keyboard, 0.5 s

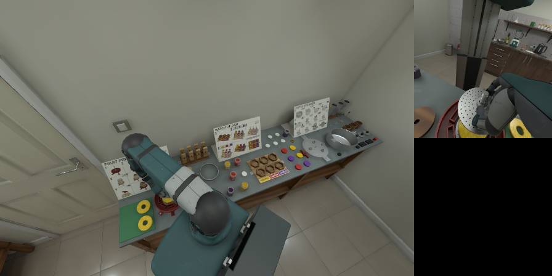R -253 935 389, 41 90 15, 35 -1 -94, 9, tips 17 30 106, 18 63 108, 6 45 63. Base. Head -53 49. Camera 1125, 0 75 66, 100 0 0

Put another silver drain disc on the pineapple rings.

> f66 x9
